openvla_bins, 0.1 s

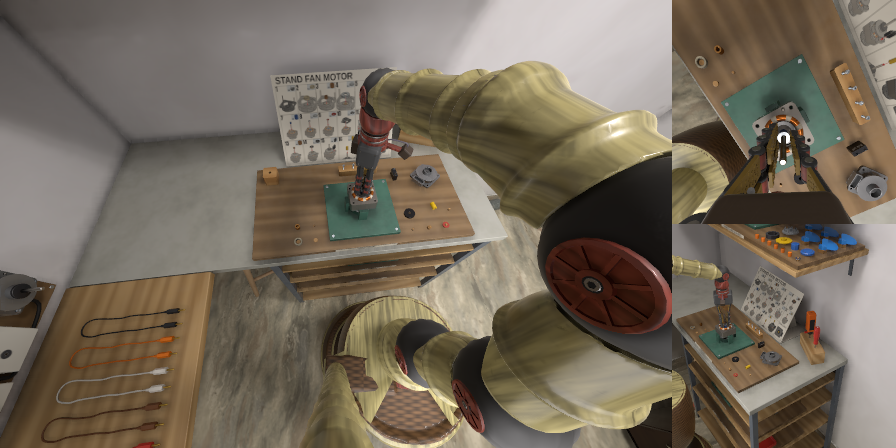R 82 -112 667, -2 48 88, 34 -82 46, 18. Camera 677, 0 -47 -88

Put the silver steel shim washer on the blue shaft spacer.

128 129 129 128 128 128 64
